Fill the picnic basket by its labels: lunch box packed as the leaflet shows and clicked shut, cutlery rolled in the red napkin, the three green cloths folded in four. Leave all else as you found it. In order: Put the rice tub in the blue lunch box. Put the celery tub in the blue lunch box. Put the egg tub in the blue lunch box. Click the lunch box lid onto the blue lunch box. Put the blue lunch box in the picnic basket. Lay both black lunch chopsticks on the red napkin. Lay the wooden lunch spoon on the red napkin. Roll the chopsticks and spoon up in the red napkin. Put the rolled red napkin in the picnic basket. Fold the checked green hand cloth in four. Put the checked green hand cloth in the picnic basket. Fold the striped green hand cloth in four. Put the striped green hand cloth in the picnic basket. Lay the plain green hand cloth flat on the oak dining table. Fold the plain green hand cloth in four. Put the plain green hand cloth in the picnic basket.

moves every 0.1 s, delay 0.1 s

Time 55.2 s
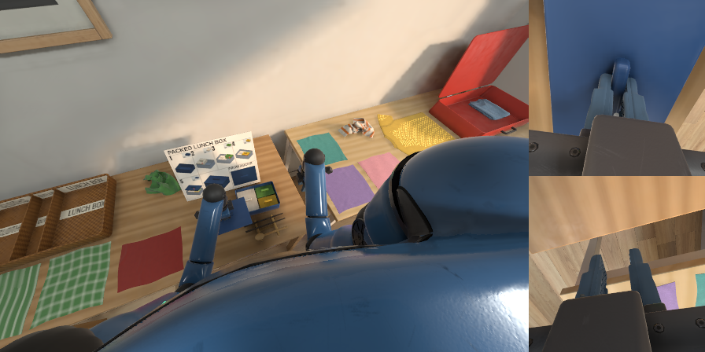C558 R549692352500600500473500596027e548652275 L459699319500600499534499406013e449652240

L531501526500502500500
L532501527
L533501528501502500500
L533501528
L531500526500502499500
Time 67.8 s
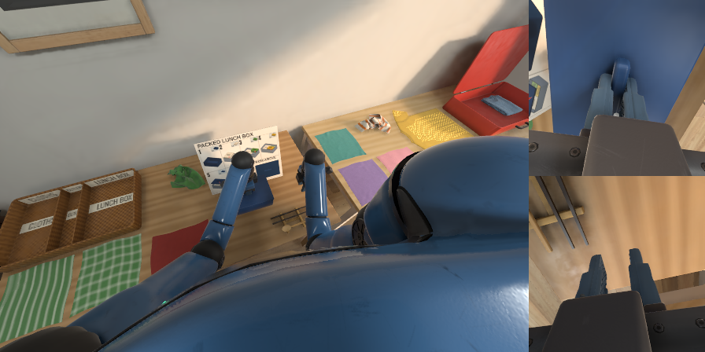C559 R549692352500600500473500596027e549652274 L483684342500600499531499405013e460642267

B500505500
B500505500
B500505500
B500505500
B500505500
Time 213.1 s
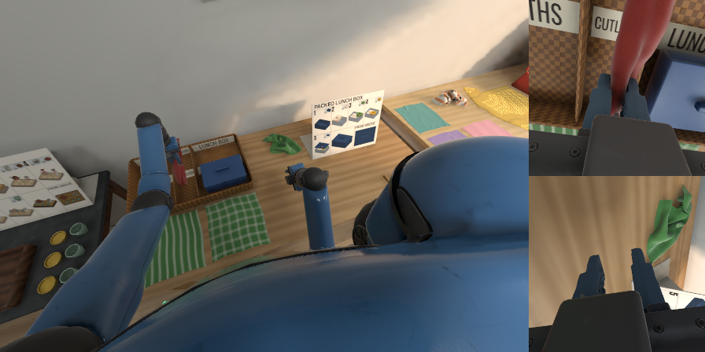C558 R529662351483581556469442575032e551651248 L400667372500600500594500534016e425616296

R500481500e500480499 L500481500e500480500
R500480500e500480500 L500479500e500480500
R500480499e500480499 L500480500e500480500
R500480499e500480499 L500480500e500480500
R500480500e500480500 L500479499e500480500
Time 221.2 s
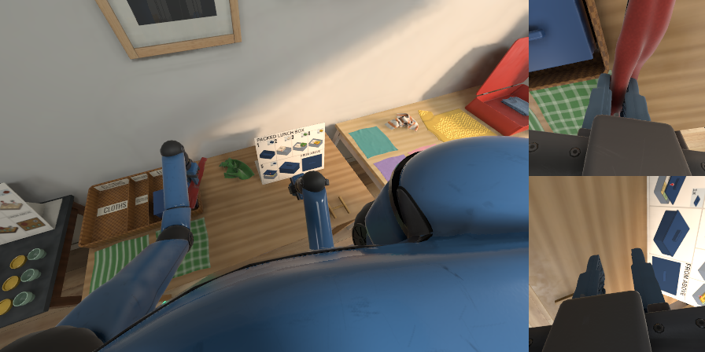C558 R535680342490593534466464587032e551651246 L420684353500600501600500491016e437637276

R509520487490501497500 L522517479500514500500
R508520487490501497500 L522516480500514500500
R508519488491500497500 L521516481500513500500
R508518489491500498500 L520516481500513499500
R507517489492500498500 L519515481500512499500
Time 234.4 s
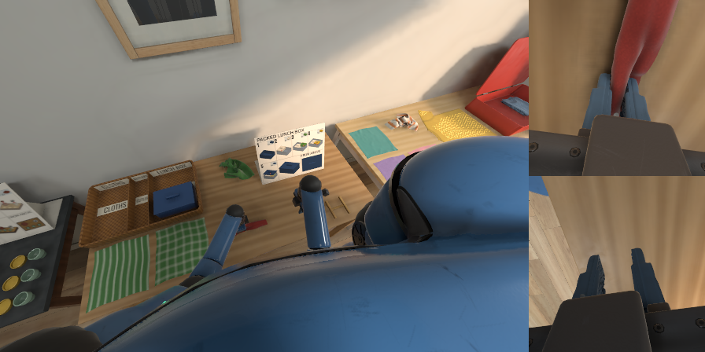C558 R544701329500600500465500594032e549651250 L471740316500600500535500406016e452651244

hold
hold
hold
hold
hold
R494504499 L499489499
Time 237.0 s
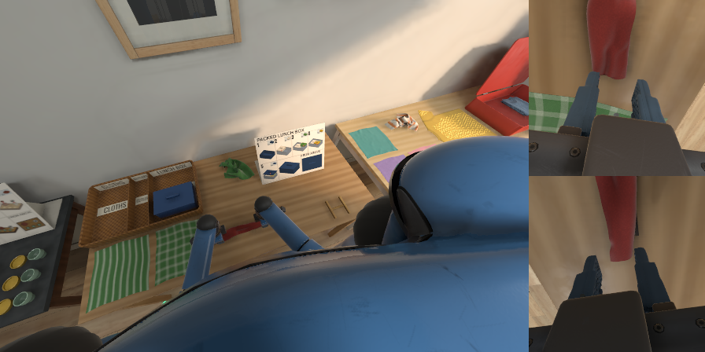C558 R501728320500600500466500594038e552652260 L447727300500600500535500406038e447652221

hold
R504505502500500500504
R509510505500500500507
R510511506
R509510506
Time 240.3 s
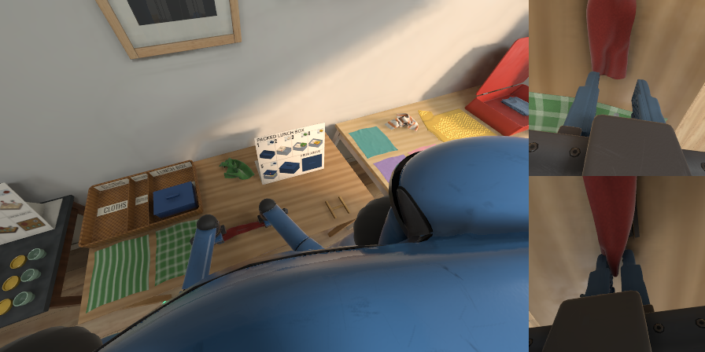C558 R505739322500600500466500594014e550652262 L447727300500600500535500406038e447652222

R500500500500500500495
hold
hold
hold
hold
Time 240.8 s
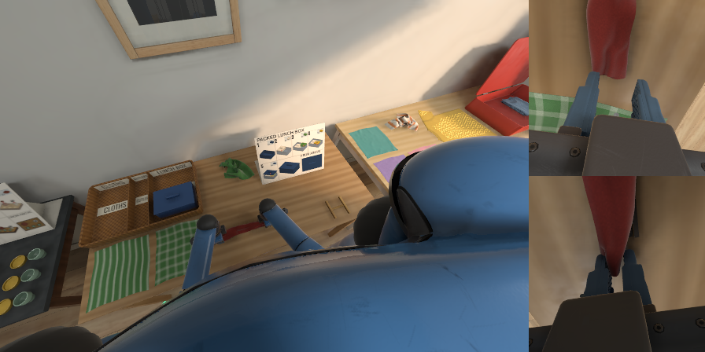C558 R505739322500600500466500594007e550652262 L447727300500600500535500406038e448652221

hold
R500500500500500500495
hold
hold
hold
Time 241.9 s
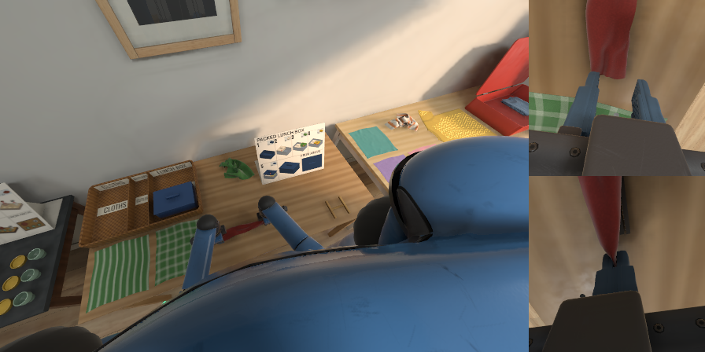C558 R504735324500600500466500594002e550652262 L447727300500600500535500406038e447652221

R497487506
R496489507
R495491508
R494492510
R493492510
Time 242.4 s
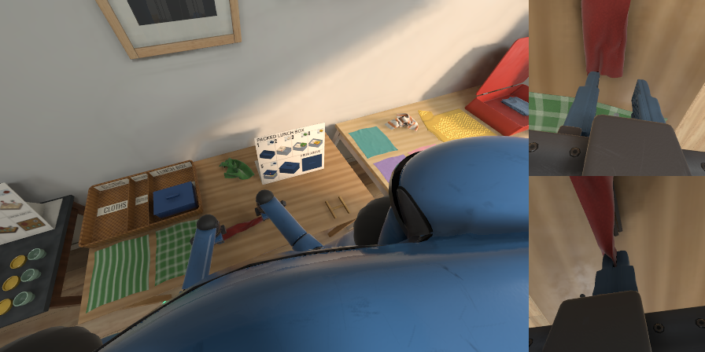C558 R502728328500600500466500594002e549653265 L447727300500600500535500406038e447652222

R494492509
R494493509
R497496505
R499498501
R500499500
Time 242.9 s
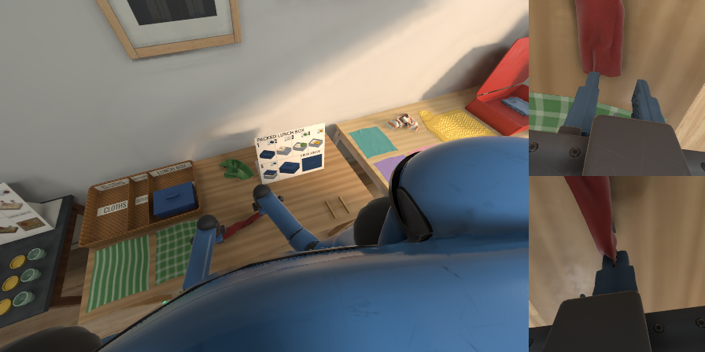C558 R499725332500600500466500594002e546652268 L447727300500600500535500406038e448652221

hold
hold
R496495506
R492490511
R491489513
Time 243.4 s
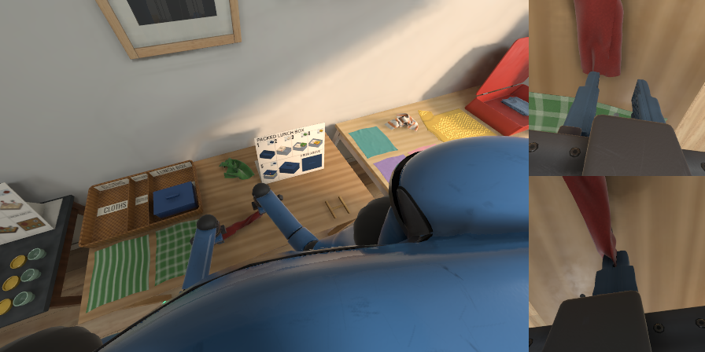C558 R498723334500600500466500594002e545652269 L447727300500600500535500406038e447652222

R492489512
R491489513
R491491513
R490493514
R490495515
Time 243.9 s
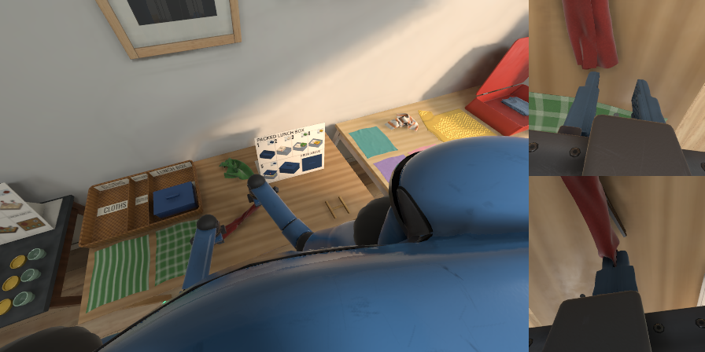C558 R493718341500600500466500594002e540651276 L447727300500600500535500406038e447652222

R489496515
R488497516
R488498516
R489498514
R493498508
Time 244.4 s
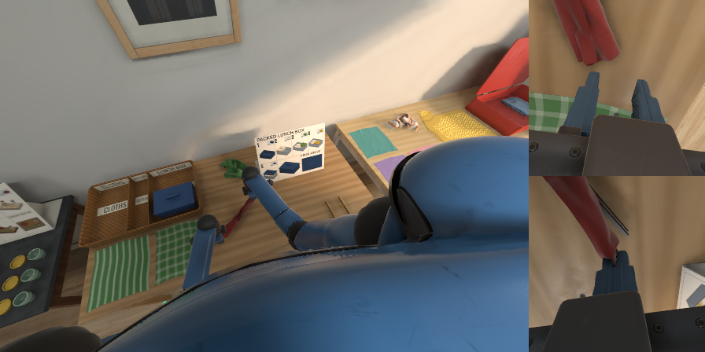C558 R487717350500600500466500594002e534649285 L447727300500600500535500406038e448652221

hold
hold
hold
hold
L500501502500496500497
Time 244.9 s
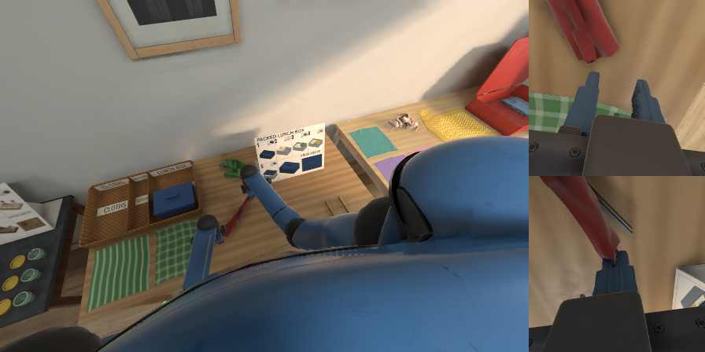C558 R485716351500600500466500594002e532648287 L447727300500600500535500406038e447652222

L500502503500492500492
L500503504500489500500
L501503505500487500487
L501504506500485500500
L501504506500484500494
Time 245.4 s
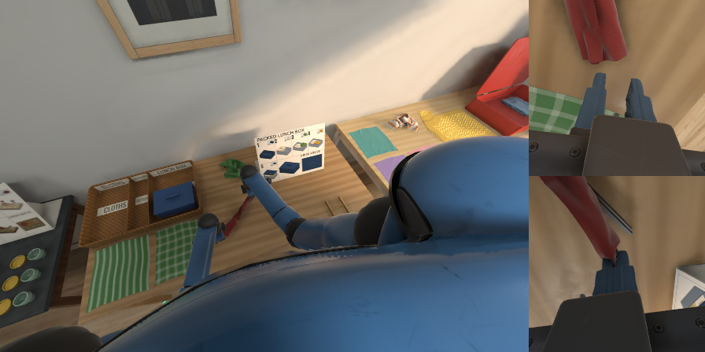C558 R486716351500600500466500594002e532648287 L448729303500600500555500416025e448653224

L501504505500484500500
L501504506500484500496
L501504506500485500500
L501503506500486500496
L500503504500488500500
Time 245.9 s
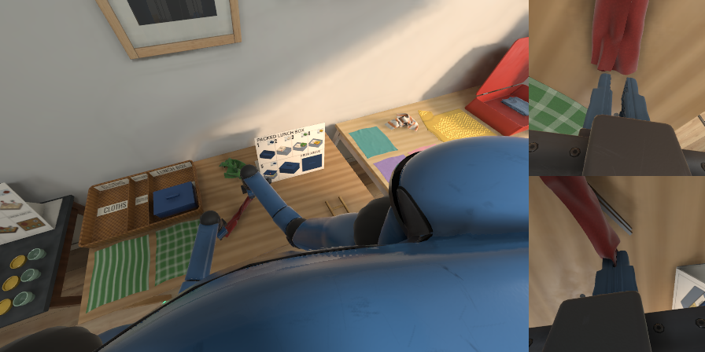C558 R486716351500600500466500594002e532648287 L448732306500600500577500436011e448653228

L500503503500491500500
L500505502500495500500
L501507501
L500508500
L500510499
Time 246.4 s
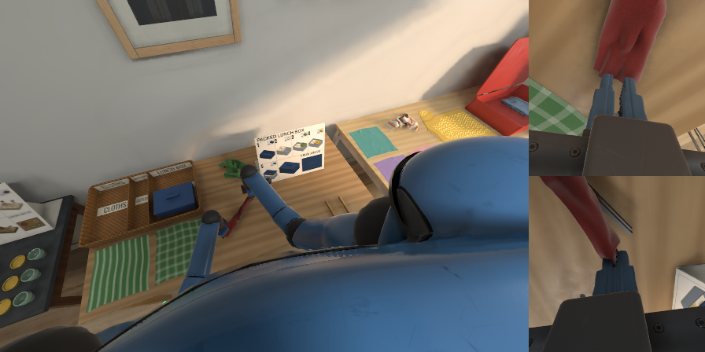C558 R486716351500600500466500594002e532648287 L448735307500600500582500443011e448652230

L500511499
L500511500
L500509500
L500507500
L500504500
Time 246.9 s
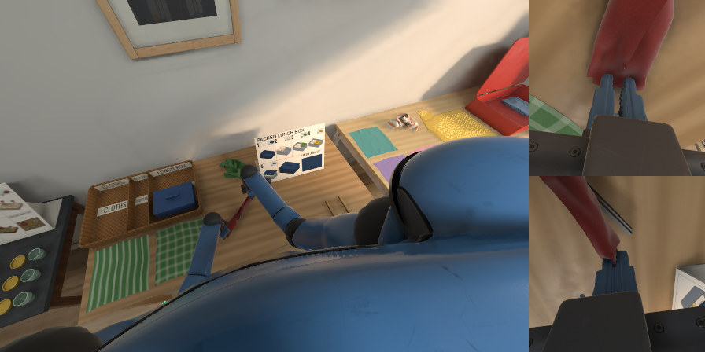C558 R486716351500600500466500594002e532648287 L448740307500600500582500443011e448652232

hold
hold
hold
R501501500
R503510496
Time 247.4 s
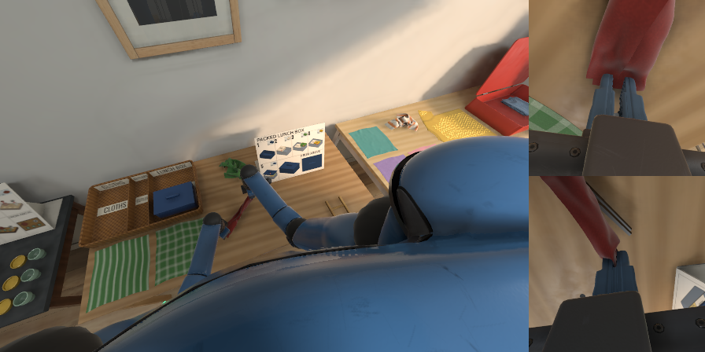C558 R486716351500600500466500594002e532648287 L448741307500600500582500443011e448652233

R505519492
R505522490
R505521490
R505520490
R505519490500499500500
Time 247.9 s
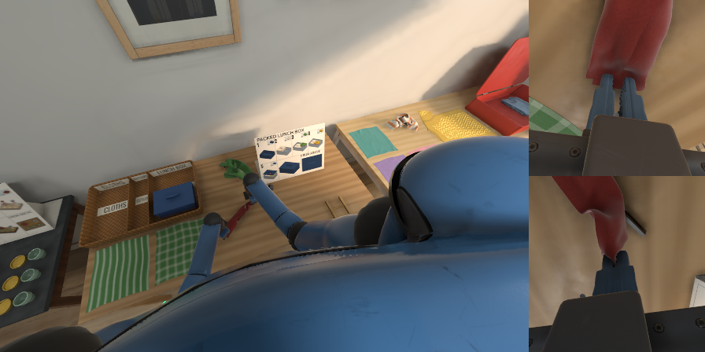C558 R488728346500600500466500594002e534649284 L448741307500600500582500443011e447652232

R504516489500497500500
R503514489500494500500
R502512489500492500500
R501510488500492500500
R501510488500492500500
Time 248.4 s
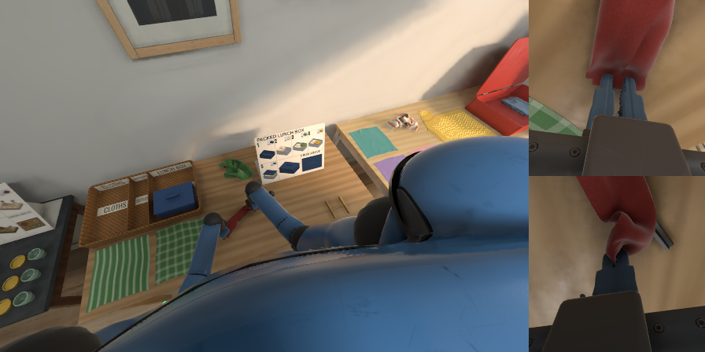C558 R490735341500600500457500590002e536650281 L448741307500600500582500443011e447652232

R501509490500493500500
R501505494
R500501498500499500500
hold
hold
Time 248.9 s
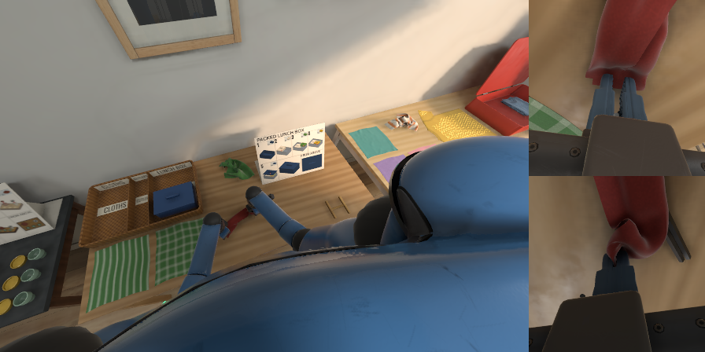C558 R490738337500600500450500586002e537651279 L448741307500600500582500443011e447652232

R500500500500500500526
hold
hold
hold
hold
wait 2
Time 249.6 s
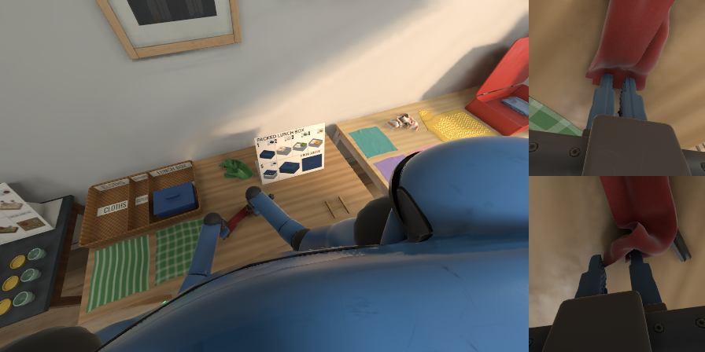C558 R490738337500600500450500586028e537651279 L448740307500600500582500443011e447652232

hold
R501492502
R503485503
R502484503
R501487504
R498491506500496500500
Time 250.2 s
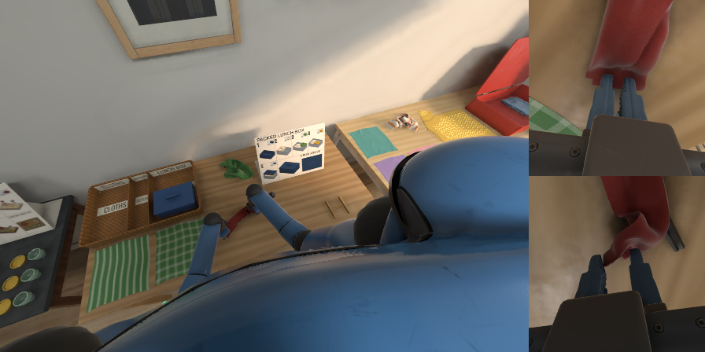C558 R491733338500600500450500586028e538651278 L448740307500600500582500443011e447652232

R495496508500493500500
R492500509500490500500
R491502510500488500500
R489503511500487500500
R489503512500486500500
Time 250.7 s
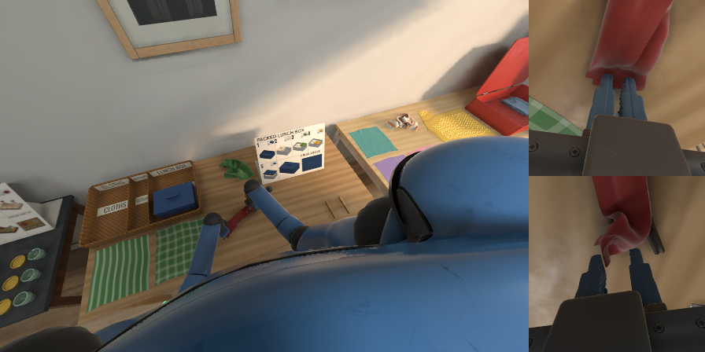C558 R488731342500600500437500578028e535650282 L448740307500600500582500443011e448652232

R489503512500486500500
R490503511500487500500
R491502510500489500500
R493502508500492500500
R496501504500496500500
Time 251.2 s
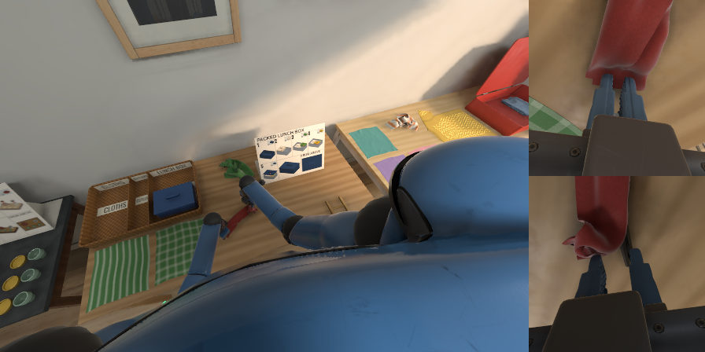C558 R482733349500600500420500560028e529647290 L448740307500600500582500443011e448652232

hold
hold
R503505507500499500494
R505509513500498500500
R504509509500498500500
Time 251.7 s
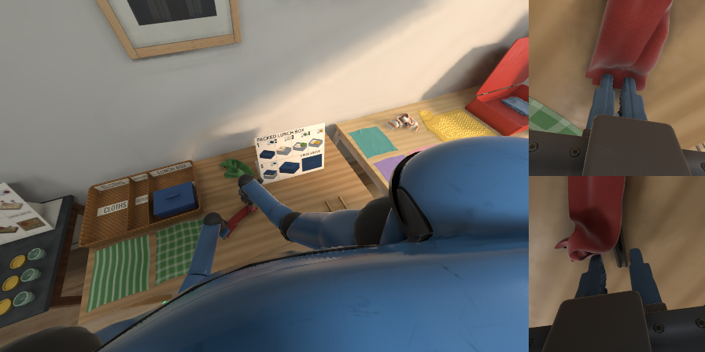C558 R482734351500600500417500556028e527646293 L448740307500600500582500443011e447652233

R501507503
R500508500
R500508500
R500507500
R500506500
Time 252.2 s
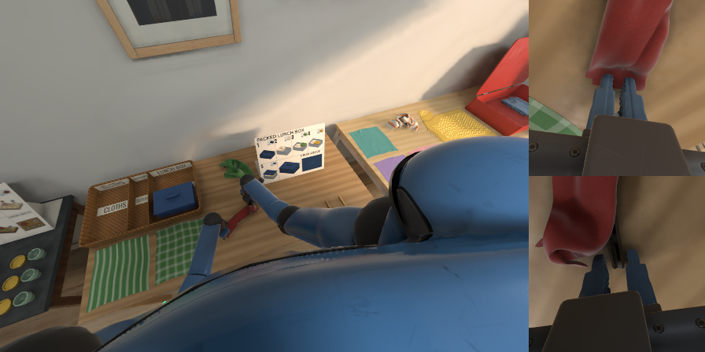C558 R483739353500600500416500555022e525644296 L448740307500600500582500443011e447652232

R500504500
hold
hold
R500500500500500500495
R500500500
hold
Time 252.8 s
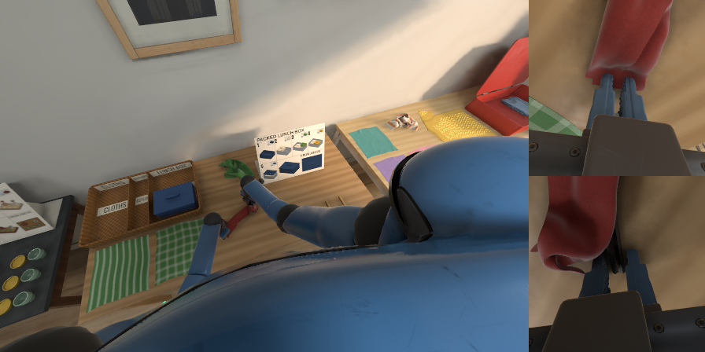C558 R483741353500600500416500555022e524643297 L448741307500600500582500443011e447652232

hold
R500500500500500500495
hold
R500499500500500500496
hold
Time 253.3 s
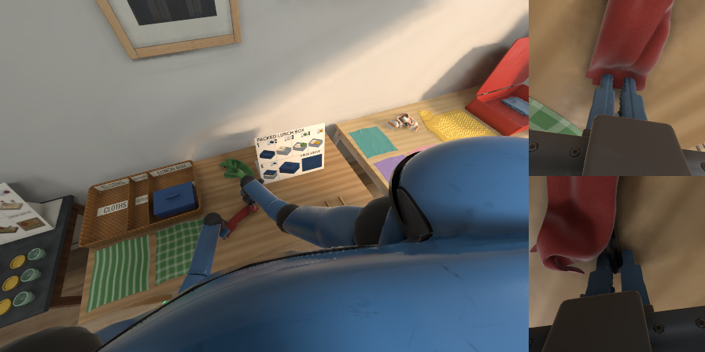C558 R483741353500600500416500555011e524643297 L448741307500600500582500443011e447652232

R500501500500500500497
hold
R500500500500500500497
hold
hold
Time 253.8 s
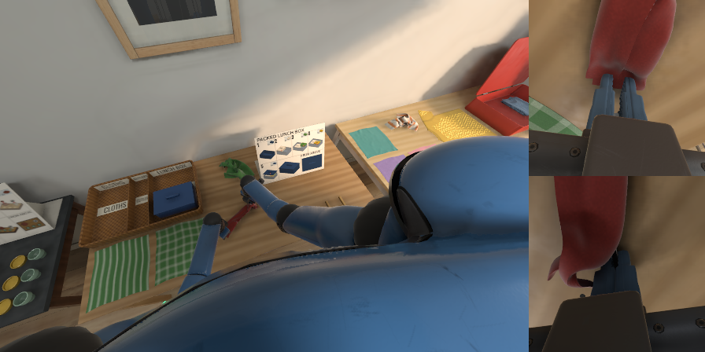C558 R483741353500600500416500555005e524643297 L448740307500600500582500443011e448652232

R500500500500500500505
hold
hold
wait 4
R505499500500502500500
R510499500500504500500
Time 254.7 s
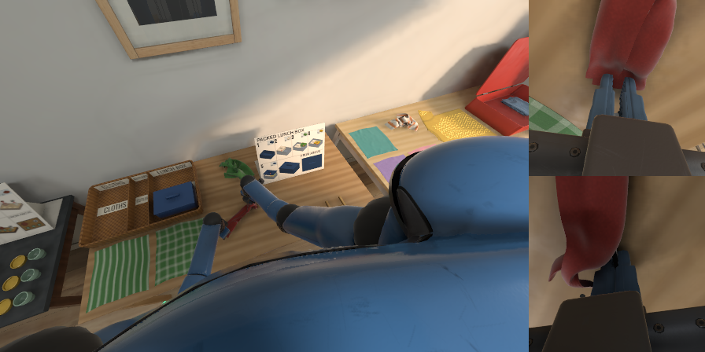C558 R483741353500600500417500555005e524643297 L448741307500600500582500443011e448652232

R514500500500505500500
R515499500500505500500
R514499500500505500500
R513500500500505500500
R512500501500505500500
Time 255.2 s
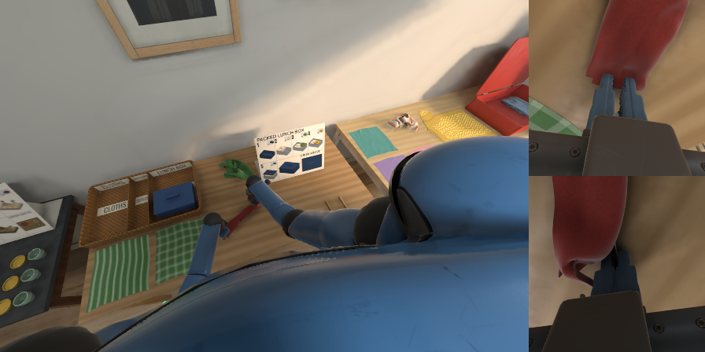C558 R490741353500600500422500563005e529646294 L448740307500600500582500443011e447652232

R514500500500505500500
R517499500500506500500 L500501499500500500500
R520500499500507500500
R521500499500507500500
R521500500500507500500
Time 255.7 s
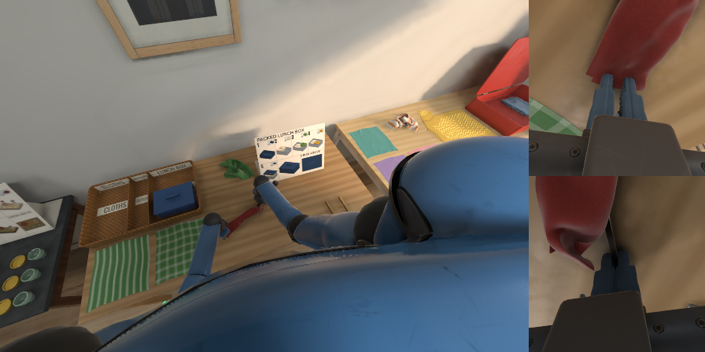C558 R501741353500600500431500573005e535648289 L448741307500600500582500443011e447652232

R518500500500506500500
R514500499499505500500
hold
R502499500
hold
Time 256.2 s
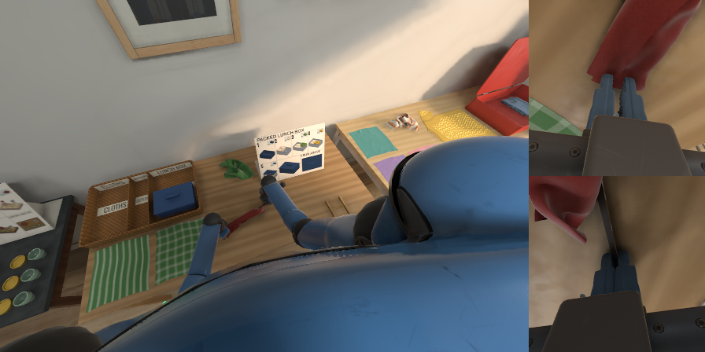C558 R507741353500600500437500577005e538649287 L448741307500600500582500443011e447652232

R500500500
hold
hold
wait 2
R507500500500502500500
R515500500500504500500
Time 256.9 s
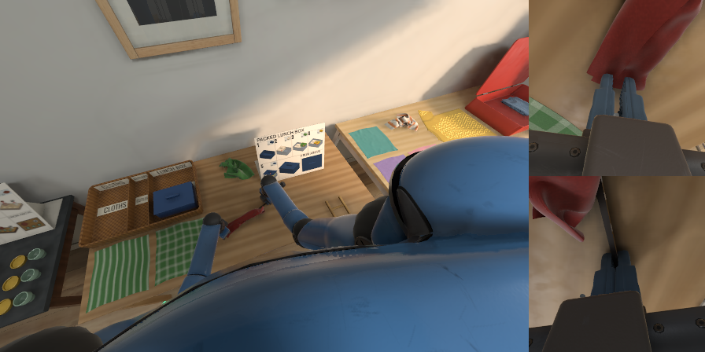C558 R507741353500600500437500577005e538649287 L448741307500600500582500443011e447652232

R521500499500505500500
R524500498500506500500
R526500498500506500500
R525500498500506499500
R521499499500505499500
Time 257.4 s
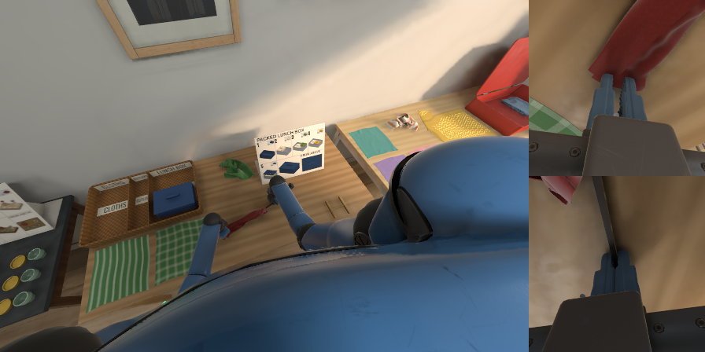C558 R519741352499600500444500583005e542651283 L448741307500600500582500443011e447652232

R519499499500504499500
R518500501500503500500 L500501500
R518500503500502500500
R522500505500502500500
R527500507500503500500
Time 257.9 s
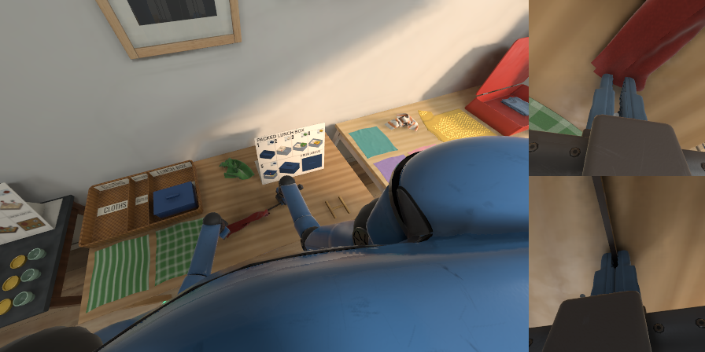C558 R530741353500600500451500587005e545651281 L448741307500600500582500443011e448652232

R530500507500503499500
R532500507500503499500
R533500507501503500500
R532499507501503500500
R530499506500503499500
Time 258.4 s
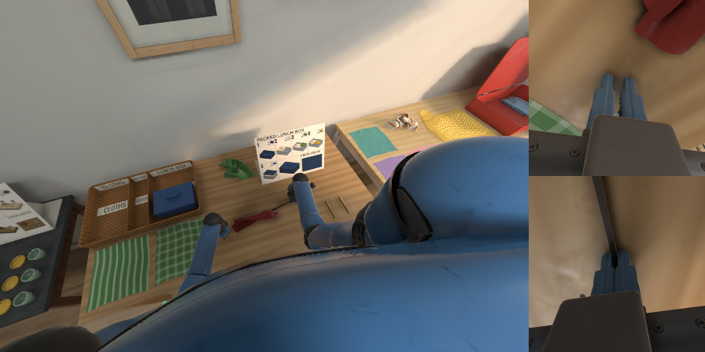C558 R548741357500600500456500590005e549651283 L448741307500600500582500443011e448652232

R528500506500503499500
R524500506500503500500
R518500504
R510499502
hold
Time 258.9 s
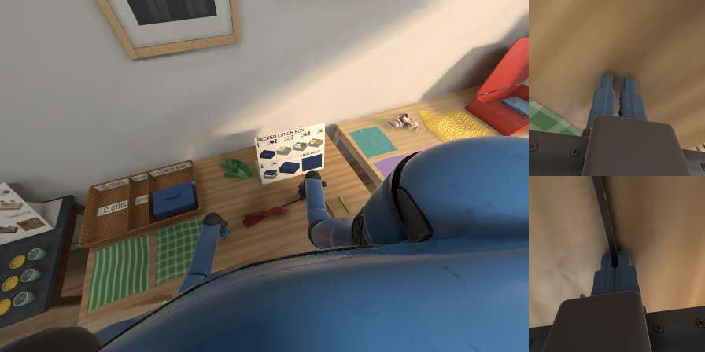C558 R560741360500600500460500592005e551650287 L448741307500600500582500443011e448652232

hold
R500500500
hold
hold
hold
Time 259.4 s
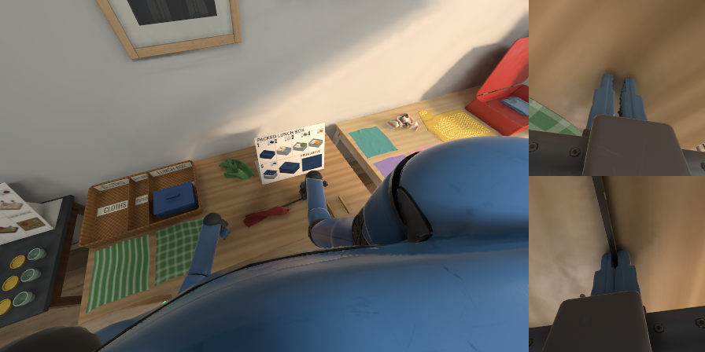C558 R561741360500600500460500592005e551650287 L448741307500600500582500443011e448652232

L503493501500502500503
L506486503500504500506
L507481505500505500500
L508479506500506500508
L508481505500506500500
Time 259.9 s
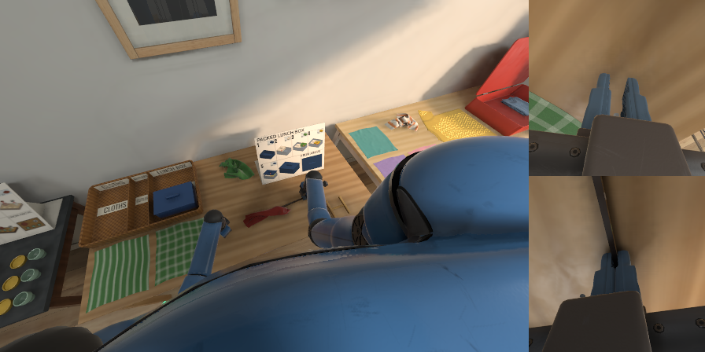C558 R561741360500600500460500592005e551650287 L451734308500600500578500438019e448652232

L508484505500506500504
L510489506500507500500
L514493509500509500507
L519494511500511500500
L523493513500513499507
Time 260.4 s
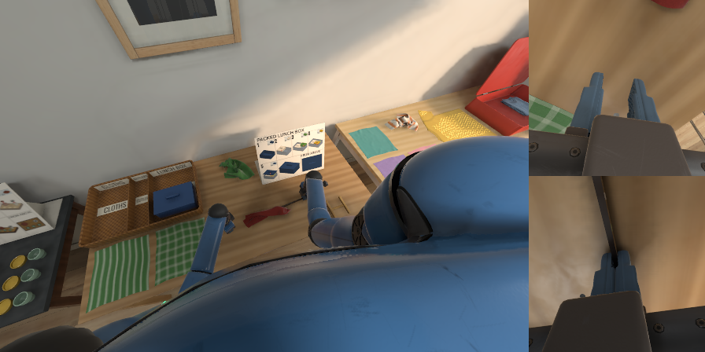C558 R561741360500600500460500592005e551650287 L458727313500600500567501425030e449652235

L526491515500515499500
L527491516500515500506
L526492515500515500500
L524492514500514500504
L520493512500512500500
